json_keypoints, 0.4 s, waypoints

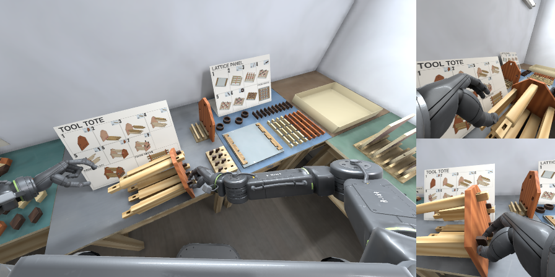R 359 73 120, -16 68 -72, 97 23 0, 8, tips 11 25 104, 13 54 105, 6 37 57, -9 34 51, -18 33 46. L 333 383 225, 14 -74 -66, -99 -5 -15, 39, tips 13 -13 104, 20 -65 106, 5 -65 105, -8 -34 55, -18 -33 50. Base. Camera 129 3 670, 63 1 -78, 2 -100 0
{"right": {"points": [378.8, -8.0, 206.3, 345.7, 70.0, 120.2, 372.7, 76.5, 120.1], "thumb": [11.1, 25.2, 103.7], "index": [12.9, 54.1, 104.9], "middle": [5.6, 36.9, 56.6], "ring": [-8.5, 33.5, 50.7], "little": [-18.1, 33.1, 45.6]}, "left": {"points": [316.1, 472.0, 304.1, 303.5, 381.6, 220.8, 361.7, 384.4, 229.9], "thumb": [12.8, -13.4, 104.3], "index": [19.9, -64.8, 105.7], "middle": [5.2, -65.0, 105.2], "ring": [-7.9, -33.9, 55.2], "little": [-18.0, -32.6, 49.8]}, "base": [0.0, 0.0, 0.000]}

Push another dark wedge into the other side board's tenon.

{"right": {"points": [382.5, -21.0, 222.1, 347.1, 56.5, 136.1, 378.7, 64.1, 136.0], "thumb": [13.7, 20.3, 104.2], "index": [12.4, 54.6, 105.3], "middle": [5.6, 36.3, 61.2], "ring": [-8.6, 33.7, 53.8], "little": [-18.3, 33.2, 49.2]}, "left": {"points": [315.8, 471.8, 304.3, 303.3, 381.5, 220.8, 361.5, 384.3, 230.0], "thumb": [12.8, -13.4, 104.4], "index": [20.4, -64.9, 105.7], "ring": [-7.9, -34.0, 55.3], "little": [-17.9, -32.6, 49.9]}}
